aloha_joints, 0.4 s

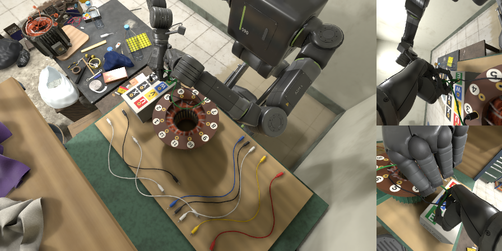R joints 107 61 -104 126 -108 47 -116, 436 -136 153, -7 33 -94, 96 27 2, 1, tips 17 34 107, 19 56 109, 6 45 63, -10 43 56, -22 42 51. L joints 80 12 -56 88 104 -79 -77, 435 -101 230, 27 -43 -86, 76 64 -8, 0, tips 18 -40 106, 19 -51 107, 7 -45 63, -10 -43 56, -22 -42 51. Torso joints 263. Base. Camera 687 294 832, -23 -29 -93, -74 67 -2
[1.395, 0.218, -0.976, 1.528, 1.823, -1.383, -1.342, 0.00, 0.018, -0.040, 0.106, 0.019, -0.051, 0.107, 0.007, -0.045, 0.063, -0.010, -0.043, 0.056, -0.022, -0.042, 0.051, 1.874, 1.068, -1.811, 2.191, -1.880, 0.826, -2.028, 0.01, 0.017, 0.034, 0.107, 0.019, 0.056, 0.109, 0.006, 0.045, 0.063, -0.010, 0.043, 0.056, -0.022, 0.042, 0.051, 0.263, 0.000, 0.000, 0.000]

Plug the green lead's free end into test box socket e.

[1.396, 0.216, -0.976, 1.525, 1.824, -1.384, -1.343, 0.00, 0.020, -0.057, 0.094, 0.023, -0.035, 0.095, 0.007, -0.045, 0.062, -0.010, -0.043, 0.056, -0.021, -0.041, 0.051, 1.853, 1.067, -1.818, 2.193, -1.911, 0.814, -2.015, 0.00, 0.021, 0.062, 0.086, 0.025, 0.030, 0.087, 0.006, 0.044, 0.063, -0.010, 0.043, 0.056, -0.022, 0.042, 0.051, 0.263, 0.000, 0.000, 0.000]
